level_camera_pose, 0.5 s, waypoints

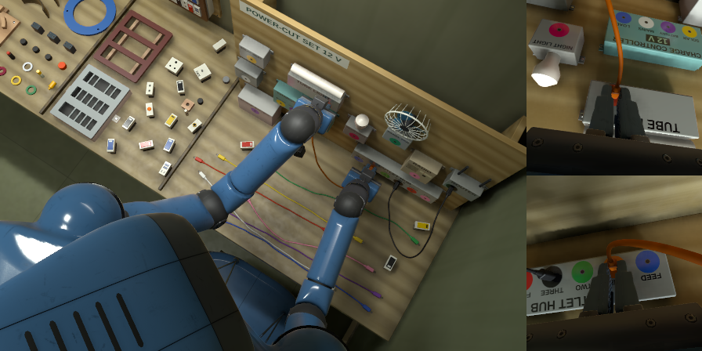R 302 1434 423, 40 67 62, -84 1 54, 10. L 142 1199 524, 34 77 54, -84 0 54, 10. Base. Camera 1530, -1 96 27, 100 1 0
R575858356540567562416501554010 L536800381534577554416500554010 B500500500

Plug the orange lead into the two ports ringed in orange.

R575859355541565564416500554000 L535800380534576554416500554000 B502500500
